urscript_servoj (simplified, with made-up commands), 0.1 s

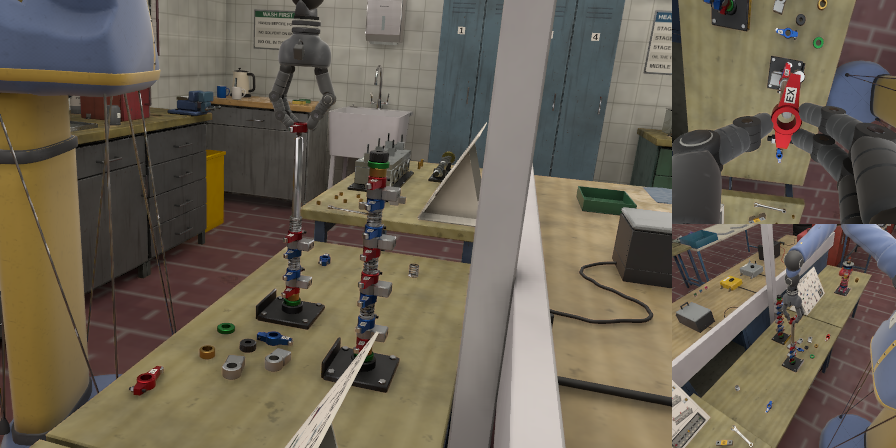R joints 113 53 -119 128 -74 4 -7, 593 -302 457, 0 0 -100, -98 19 0, 21, tips 0 -22 177, 15 24 178, -15 19 177. Torso joints 906. Base. Camera 650 -1614 602, 2 96 -28, 100 -1 6
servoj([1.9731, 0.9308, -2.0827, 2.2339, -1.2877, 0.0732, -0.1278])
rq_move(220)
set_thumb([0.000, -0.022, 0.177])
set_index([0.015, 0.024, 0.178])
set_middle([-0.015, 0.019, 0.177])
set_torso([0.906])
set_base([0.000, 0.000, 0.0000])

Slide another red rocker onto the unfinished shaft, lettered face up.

servoj([1.9491, 0.9302, -2.0880, 2.2290, -1.2754, 0.0471, -0.1321])
rq_move(245)
set_thumb([0.000, -0.013, 0.174])
set_index([0.015, 0.013, 0.175])
set_middle([-0.015, 0.016, 0.176])
set_base([0.000, 0.000, -0.0005])
